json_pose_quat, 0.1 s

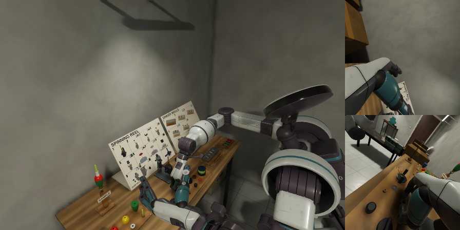R 606 231 6, 1 5 -100, -1 100 5, 8, tips 24 38 133, 27 77 135, 9 55 93. L 450 531 409, 68 -72 12, -72 -65 24, 119, tips 21 14 152, 30 -130 154, 6 -130 154. Base. Camera 170 866 817, 54 -73 -41, -81 -58 -3
{"right": {"position": [0.606, 0.231, 0.006], "rotation": [0.003, -0.007, 1.000, 0.025], "gripper": 0.008, "thumb": [0.024, 0.038, 0.133], "index": [0.027, 0.077, 0.135], "middle": [0.009, 0.055, 0.093]}, "left": {"position": [0.450, 0.531, 0.409], "rotation": [0.376, 0.636, -0.185, 0.648], "gripper": 0.119, "thumb": [0.021, 0.014, 0.152], "index": [0.030, -0.130, 0.154], "middle": [0.006, -0.130, 0.154]}, "base": [0.000, 0.000, 0.000]}

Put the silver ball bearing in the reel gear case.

{"right": {"position": [0.606, 0.230, 0.006], "gripper": 0.006, "thumb": [0.024, 0.040, 0.133], "index": [0.026, 0.075, 0.135], "middle": [0.009, 0.055, 0.091]}, "left": {"thumb": [0.021, 0.013, 0.152]}}
